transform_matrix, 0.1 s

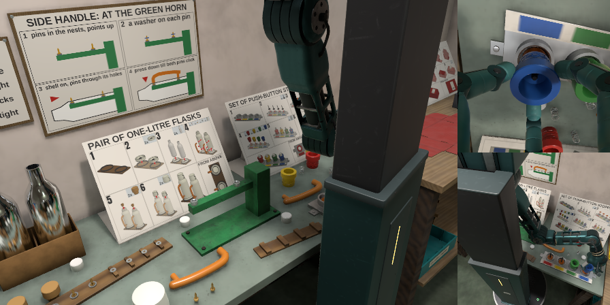R 47 -465 832, 1 0 -100, 50 87 1, 49, tips 0 -31 152, 29 17 152, -29 17 153. Base. Camera -327 627 1391, 63 -64 -44, -73 -68 -5
matrix: -0.868 0.497 0.007 0.047 0.497 0.868 0.003 -0.465 -0.005 0.006 -1.000 0.832; gripper: 0.049; thumb: 0.000 -0.031 0.152; index: 0.029 0.017 0.152; middle: -0.029 0.017 0.153
base: 0.000 0.000 0.000

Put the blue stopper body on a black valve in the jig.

matrix: -0.868 0.497 0.007 0.047 0.497 0.868 0.000 -0.465 -0.006 0.003 -1.000 0.813; gripper: 0.034; thumb: 0.000 -0.025 0.151; index: 0.021 0.013 0.150; middle: -0.021 0.013 0.151
